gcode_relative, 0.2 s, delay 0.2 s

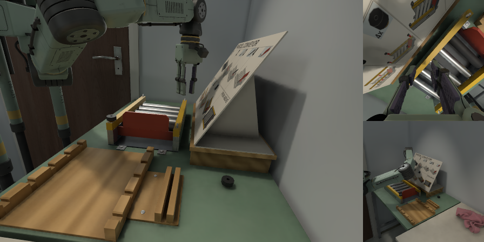R 678 86 147, 1 0 -100, -75 -66 0, 35. Base. Camera 734 -554 268, -10 93 -36, 99 13 7

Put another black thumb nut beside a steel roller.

G91 G1 X1.5 Y18.4 Z-1.8 A0.8 B0.9 C11.1 S36.7
